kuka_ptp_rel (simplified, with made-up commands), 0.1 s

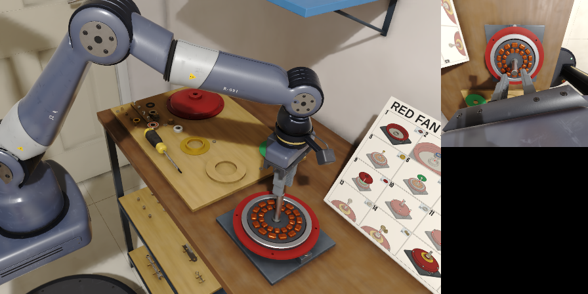R joints 37 46 56 0 78 36, 508 -341 156, 0 1 -100, -96 -28 0, 28. Torso joints 498. Base. Camera 52 -738 715, 46 63 -62, 82 -57 3

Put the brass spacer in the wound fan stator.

PTP_REL {A1 -0.75, A2 -1.25, A3 1.44, A4 0.01, A5 -0.20, A6 0.75}
